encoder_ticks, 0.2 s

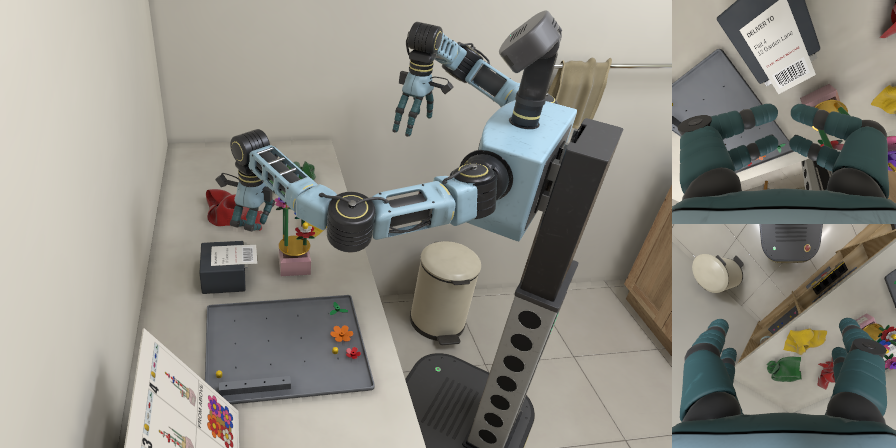R joints 99 24 -63 110 109 -115 2, 345 -51 1189, 0 0 -100, 0 100 0, 112, tips 19 -66 131, 19 66 131, -19 66 131, -19 -66 131. L joints 80 58 -71 77 -98 98 -62, 536 393 1018, 0 0 -100, 20 -98 0, 10, tips 19 13 109, 19 -13 109, -19 -14 109, -19 14 109. Torso joints 733. Base. Camera -180 1256 1855, 40 -70 -59, -85 -53 6
3170,2320,1330,3300,3293,738,2075,112,19,-66,131,19,66,131,-19,66,131,-19,-66,131,2953,2710,1240,2921,937,3167,1347,10,19,13,109,19,-13,109,-19,-14,109,-19,14,109,733,0,0,2048

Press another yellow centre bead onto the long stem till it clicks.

3170,2320,1330,3301,3293,738,2075,112,19,-66,131,19,66,131,-19,66,131,-19,-66,131,2925,2749,1241,2926,933,3139,1444,11,19,14,110,19,-14,109,-19,-14,109,-19,13,109,733,0,0,2048
